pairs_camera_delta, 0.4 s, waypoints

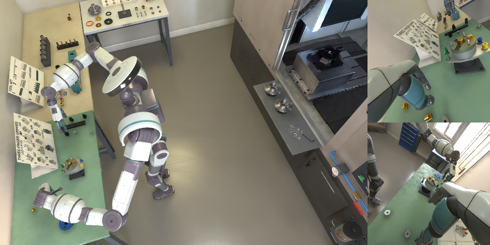R -870 5 1954, 5 54 84, 20 82 -53, 106, tips 21 -7 154, 29 117 157, 6 122 155. L -862 473 1770, 4 53 85, 70 59 -40, 7, tips 22 -39 154, 24 -77 155, 9 -54 93. Base. Camera 1805, -5 -53 -84

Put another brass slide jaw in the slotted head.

R: position x=+0 y=+0 z=+0 grip=+1 thumb thumb_x=+0 thumb_y=+0 thumb_z=+0 index index_x=+0 index_y=+5 index_z=-2 middle middle_x=+0 middle_y=+0 middle_z=+0 | L: position x=-36 y=+92 z=-10 rotation rx=-0.6 ry=-5.3 rz=-7.1 grip=+1 thumb thumb_x=+0 thumb_y=+1 thumb_z=-1 index index_x=+0 index_y=+0 index_z=+0 middle middle_x=+0 middle_y=+0 middle_z=-1 | base forward=+0 left=+0 turn_left=+0.0
